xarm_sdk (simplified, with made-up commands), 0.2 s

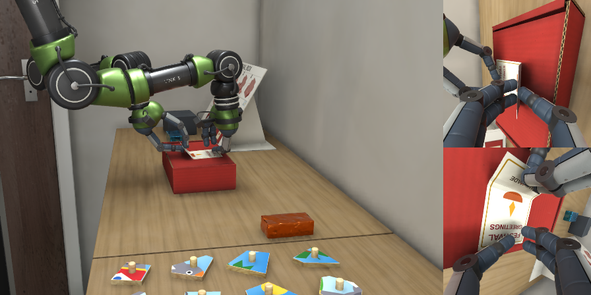R 516 -27 88, -14 62 -77, -35 70 62, 9, tips 0 -12 145, 12 14 146, -12 15 147. L 431 -33 95, 74 -5 -67, -66 3 -75, 0, tips 0 8 145, 12 -8 146, -12 -6 146. Base. Camera 319 -1171 394, 18 95 -26, 98 -19 0
right.set_servo_cartesian([516.2, -27.0, 88.2, 141.1, 6.7, -158.7])
right.set_gripper_position(61)
right.move_thumb(0.0, -11.8, 144.6)
right.move_index(11.5, 14.2, 146.5)
right.move_middle(-11.5, 14.5, 146.7)
left.set_servo_cartesian([431.1, -33.2, 94.7, -131.7, -0.4, -93.5])
left.set_gripper_position(0)
left.move_thumb(0.0, 8.3, 145.3)
left.move_index(11.5, -7.5, 145.9)
left.move_middle(-11.5, -5.6, 146.5)
base.move(0.0, 0.0, 0.0)

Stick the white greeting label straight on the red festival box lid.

right.set_servo_cartesian([515.6, -26.3, 83.7, 141.0, 6.6, -158.7])
right.set_gripper_position(112)
right.move_thumb(0.0, -18.8, 146.9)
right.move_index(11.5, 14.5, 146.6)
right.move_middle(-11.5, 15.0, 146.4)
left.set_servo_cartesian([435.2, -33.4, 99.2, -131.7, -0.5, -93.5])
left.set_gripper_position(4)
left.move_thumb(0.0, 8.7, 145.0)
left.move_index(11.5, -8.3, 145.8)
left.move_middle(-11.5, -6.3, 146.2)
base.move(-0.2, 0.0, 0.0)
